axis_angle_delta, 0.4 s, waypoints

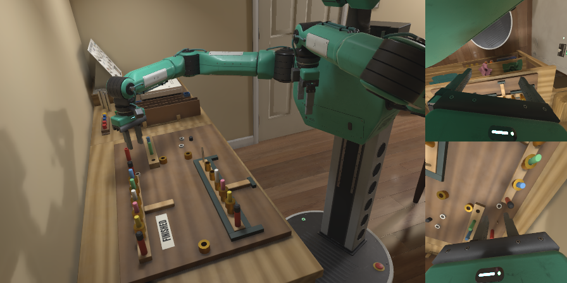R 683 -429 169, 0 1 -100, 98 22 0, 35. L 247 -38 293, -1 0 -100, 67 74 -1, 110. Base. Camera 1006 483 678, -51 -70 -50, -78 62 -8

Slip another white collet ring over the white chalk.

right position: 1.2 -2.0 -10.0; rotation: -0.01 -0.01 -1.00 17.5
left position: 0.0 0.0 0.0
base: 0.0 0.0 0.0
